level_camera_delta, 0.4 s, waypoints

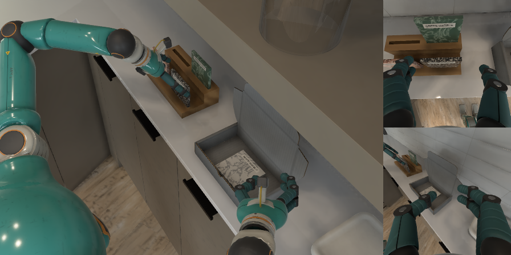R 155 742 502, 28 38 88, 96 -19 -23, 40, tips 0 -29 145, 12 28 147, -12 28 147. L -54 870 960, 54 78 32, 46 5 -89, 126, tips 0 73 146, 12 -72 147, -12 -72 146. Base. Camera 1002, 0 75 66, 100 0 0

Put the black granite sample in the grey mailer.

R500500500500500500501t500500500i500500500m500500500 L494503509500500501500t500500500i500500500m500500500
